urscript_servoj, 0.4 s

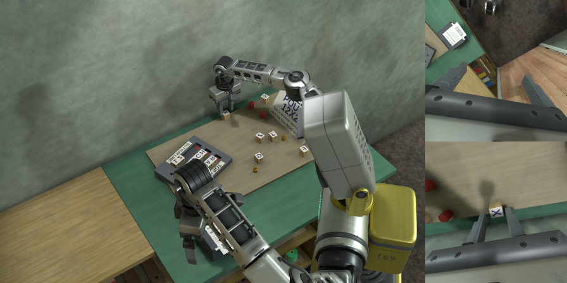R joints 91 58 -106 42 -78 80 -153, 491 -565 59, 0 0 -100, 69 72 0, 37. L joints -21 144 55 82 139 -110 37, 371 233 448, 0 0 -100, 0 100 0, 110. Torso joints 382. Base. Camera 160 836 1453, 18 -65 -74, -97 -23 -4
servoj([1.5886, 1.0099, -1.8526, 0.7365, -1.3678, 1.3989, -2.6725]) # right
rq_move(170) # right
servoj([-0.3741, 2.5146, 0.9551, 1.4253, 2.4310, -1.9185, 0.6504]) # left
rq_move(0) # left
set_torso([0.382])
set_base([0.000, 0.000, 0.0000])

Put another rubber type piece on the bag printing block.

servoj([1.5445, 1.0033, -1.8477, 0.7276, -1.3568, 1.3612, -2.6759]) # right
set_base([0.000, 0.000, -0.0003])
